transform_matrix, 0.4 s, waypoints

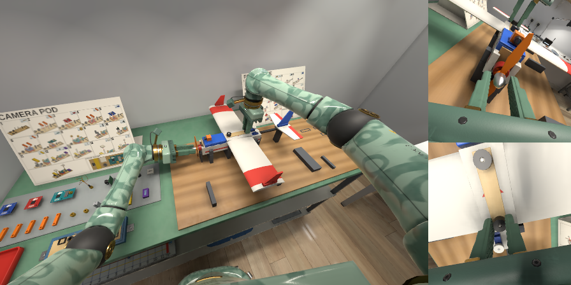R 606 -219 148, 0 1 -100, 99 17 0, 18. L 564 28 100, 17 -96 -20, -93 -23 28, 27. Base. Head -8 46. Camera 150 -11 563, 69 -10 -72, -14 -99 0
right matrix: -0.171 0.985 0.003 0.606 0.985 0.171 0.009 -0.219 0.008 0.004 -1.000 0.148; gripper: 0.018
left matrix: 0.314 -0.933 0.174 0.564 -0.142 -0.227 -0.963 0.028 0.939 0.278 -0.204 0.100; gripper: 0.027
base: 0.000 0.000 0.000
head: -0.138 0.805

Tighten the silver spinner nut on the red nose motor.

right matrix: -0.173 0.985 0.001 0.606 0.985 0.173 0.007 -0.219 0.006 0.002 -1.000 0.145; gripper: 0.012
left matrix: 0.322 -0.932 0.167 0.564 -0.143 -0.222 -0.964 0.028 0.936 0.287 -0.205 0.099; gripper: 0.012
